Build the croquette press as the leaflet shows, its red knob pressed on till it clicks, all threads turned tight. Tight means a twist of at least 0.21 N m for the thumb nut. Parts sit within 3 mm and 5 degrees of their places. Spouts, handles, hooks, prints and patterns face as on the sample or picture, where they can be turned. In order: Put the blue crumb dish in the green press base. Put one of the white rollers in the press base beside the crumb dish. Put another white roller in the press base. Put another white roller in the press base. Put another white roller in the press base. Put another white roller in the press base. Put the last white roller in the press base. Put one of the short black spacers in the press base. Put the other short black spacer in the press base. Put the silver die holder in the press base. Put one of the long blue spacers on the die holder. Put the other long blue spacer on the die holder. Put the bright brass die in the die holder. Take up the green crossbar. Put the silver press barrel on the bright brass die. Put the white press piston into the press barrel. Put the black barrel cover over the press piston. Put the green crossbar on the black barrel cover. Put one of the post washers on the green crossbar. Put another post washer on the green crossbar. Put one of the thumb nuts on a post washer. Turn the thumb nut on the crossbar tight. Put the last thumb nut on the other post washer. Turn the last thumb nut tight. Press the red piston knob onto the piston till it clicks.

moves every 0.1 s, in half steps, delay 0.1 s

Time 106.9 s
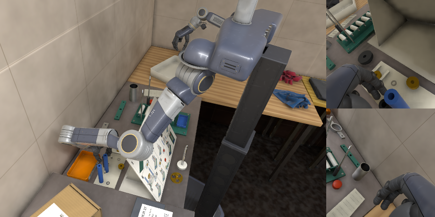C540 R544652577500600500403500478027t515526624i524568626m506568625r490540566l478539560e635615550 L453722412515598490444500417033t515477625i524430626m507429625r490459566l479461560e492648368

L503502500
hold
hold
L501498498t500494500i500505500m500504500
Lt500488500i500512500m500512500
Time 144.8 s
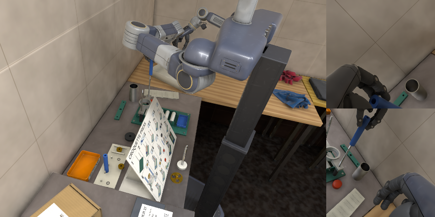C540 R544653577500600500403500478027t515526624i524568626m506568625r490540566l478539560e635615550 L501654532498600502591503460009t514466623i525443625m505441625r490457556l478458551e483590455

L500498497
hold
L501500498
L501506496499500502500t503479492i496514494
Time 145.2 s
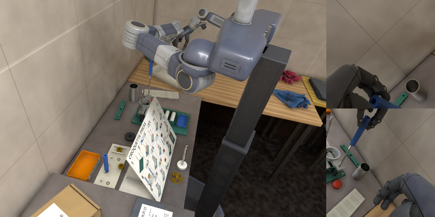C540 R544652577500600500403500478027t515526624i524568626m506568625r490540566l478539560e635615550 L500653532498600502592503460009t514466623i525443625m505441625r490457556l478458551e483590455

L501512496
hold
hold
L501498496
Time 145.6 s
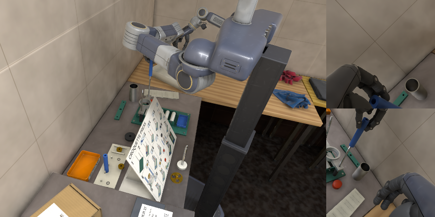C540 R544653577500600500403500478027t515526624i524568626m506568625r490540566l478539560e635615550 L500655532497600502592503460009t515466623i524443625m505441625r490457556l478458551e483591456

hold
hold
hold
hold
L499498494
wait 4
L500500497
L500504497
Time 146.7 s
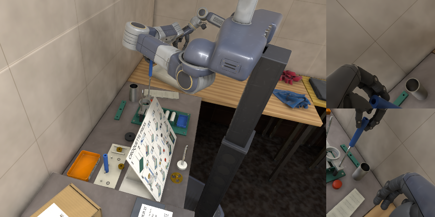C540 R544653577500600500403500478027t515526624i524568626m506568625r490540566l478539560e635615550 L500655532497600502592503460009t515466623i524443625m505441625r490457556l478458551e483591455

L501506496
L501506496
L501508496
hold
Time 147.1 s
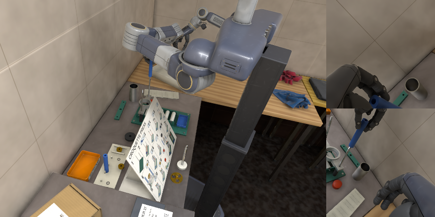C540 R544653577500600500403500478027t515526624i524568626m506568625r490540566l478539560e635615550 L500657532497600502592503460009t515466623i524443625m505441625r490457556l478458551e483592455

hold
hold
L498506496
L495514496
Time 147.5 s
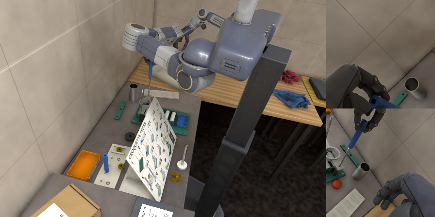C540 R544653577500600500403500478027t515526624i524568626m506568625r490540566l478539560e635615550 L500658532497600502592503460009t515466623i524443625m505441625r490457556l478458551e483593455

L497520497
L500520497
L503522497499500502500
L503526497
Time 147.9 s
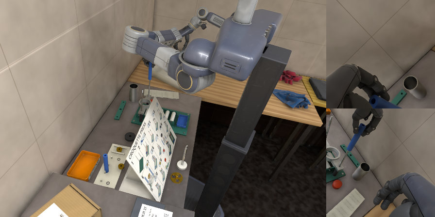C540 R544653577500600500403500478027t515526624i524568626m506568625r490540566l478539560e635615550 L500663532497600501592503460009t515466623i524443625m505441625r490457556l478458551e483596456

L503530497e506514508
L505536497e506514505
L504542498e508520506
L501550496e508528506
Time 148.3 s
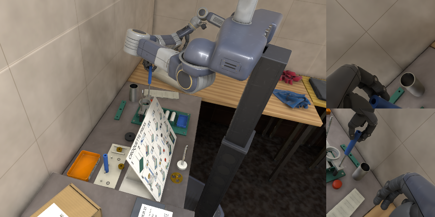C540 R544652577500600500403500478027t515526624i524568626m506568625r490540566l478539560e635615550 L500673532497600501592503460009t515466623i524443625m505441625r490457556l478458551e484600457

L501554496e507534504
L501556496e509532505
L501554498e512528507
L500554497i496515493e510530503
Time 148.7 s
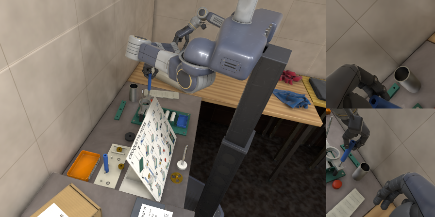C540 R544653577500600500403500478027t515526624i524568626m506568625r490540566l478539560e635615550 L500684532497600501592503460009t515466623i524443625m505441625r490457556l478458551e486606458

L501546496e510528503
L501538496e509526502
L501528496e509516505
L501516496
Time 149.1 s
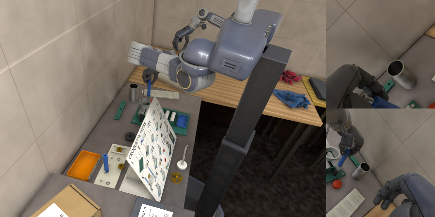C540 R544653577500600500403500478027t515526624i524568626m506568625r490540566l478539560e635615550 L500693532497600501592503460010t515466623i522442625m505441624r490457556l478458551e488611459

L501506496
hold
Lt501479493i499515494m501509496
hold
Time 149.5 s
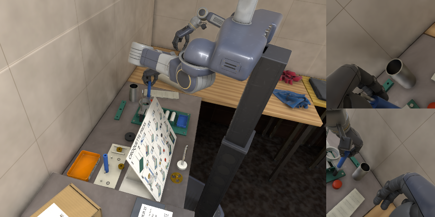C540 R544652577500600500403500478027t515526624i524568626m506568625r490540566l478539560e635615550 L500694532497600501592504460010t515466624i522442625m505441624r490457556l478458551e488612459

Lt501484495i499512496m500507497
Lt500494498i499504499m500503499
L500498497t500501500i499499500m499500500
Lt500502500i499498500m499498500
L500494497t500503500i499497500m500497500
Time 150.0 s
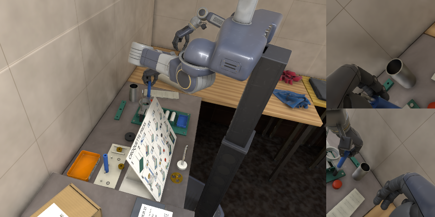C540 R544653577500600500403500478027t515526624i524568626m506568625r490540566l478539560e635615550 L500694532497600501592503460014t515468624i523440625m505440625r490457556l478458551e488612459

L501472496t500504500i499496500m500496500
L499448494t500508500i500490500m501491500r500500503l500501501
L493440486i501492500r500501504l501502505
L483446470501498498500r500502507l500501504e470464477
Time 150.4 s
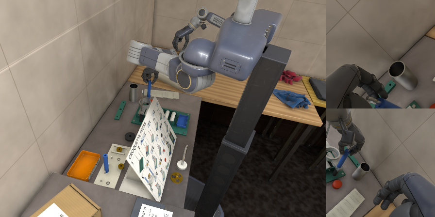C540 R544653577500600500403500478027t515526624i524568626m506568625r490540566l478539560e635615550 L500686531497600501592504460027t515474624i522433625m505433625r490458558l478459552e485607457

L465456445501486498500r500501504l500501502e461470465
L448466422498476499500r500499503l500500502e454478452
L442472410498470499500i501500500r500500502e456480447
L442476407500466500500r500500502e456486440
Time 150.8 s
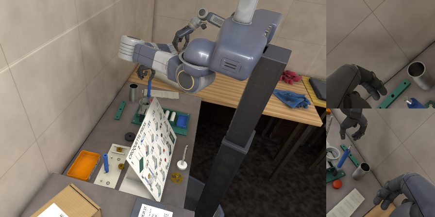C540 R544653577500600500403500478027t515526624i524568626m506568625r490540566l478539560e635615550 L491677518497600501596503472032t515477624i523430625m506430625r490458563l478460556e475601447

L443480406500464500500l501500502e460490438
L447486404498462499500r500501501e466492441
L450492401498464499500r500501501e467492433
L453496401498464499500r500501501l500500501e471498432
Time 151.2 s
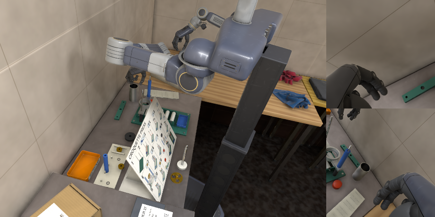C540 R544653577500600500403500478027t515526624i524568626m506568625r490540566l478539560e635615550 L477674495498600500600502502032t515477624i524430625m506430625r490460565l479460558e467599432

L458504397500464500500e475502430
L462512395500464500500l500501501e479508428
L467518397498464499500e484508429
L472522396498464499500e490512431
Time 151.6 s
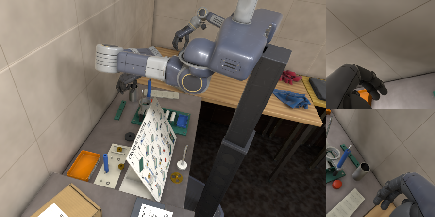C540 R544653577500600500403500478027t515526624i524568626m506568625r490540566l478539560e635615550 L469676473499600500596501529032t515477624i524430625m506430625r490460566l478461560e462600415

L475526396500464500500e493518427
L478528395500464500500e496514421
L479528394500464500500e501512420
L481528395500464500500e506508421
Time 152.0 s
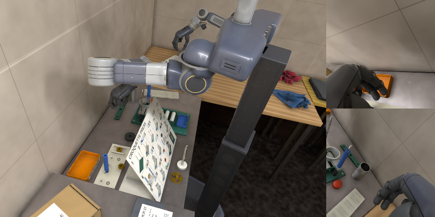C540 R544652577500600500403500478027t515526624i524568626m506568625r490540566l478539560e635615550 L464681453499600500586501552032t515477624i524430625m506430625r490460566l478461560e461603398

L482528394498466499500
L482526394498466499500
L484526395500464500500e523508420
L486528395500464500500e526500422
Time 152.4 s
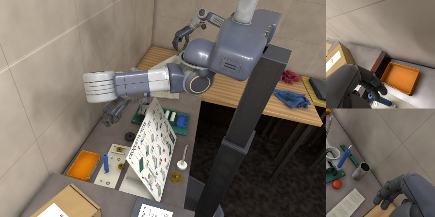C540 R544652577500600500403500478027t515526624i524568626m506568625r490540566l478539560e635615550 L459688427500600500566500575032t515477624i524430625m506430625r490460566l478461560e465605379

L488534396500464500500e529502428
L489542404500466500500e538528430
L492550431500472500500e536550447
L496552458500478500500e530558470
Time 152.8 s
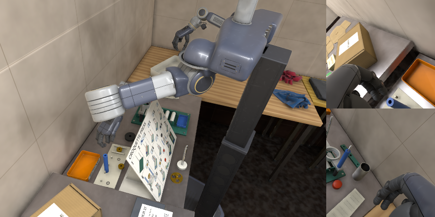C540 R544652577500600500403500478027t515526624i524568626m506568625r490540566l478539560e635615550 L457696408500600500547500588032t515477624i524430625m506430625r490460566l478461560e473611364

L498532480500488500500e516538490
L499510494e505514497
hold
L503498500
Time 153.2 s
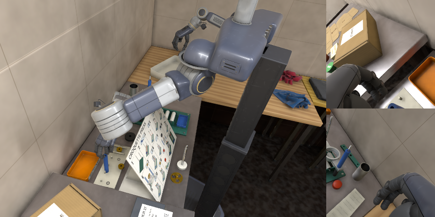C540 R544653577500600500403500478027t515526624i524568626m506568625r490540566l478539560e635615550 L456702405500600500540500591032t515477624i524430625m506430625r490460566l478461560e475616362

hold
hold
L501500498
hold
hold
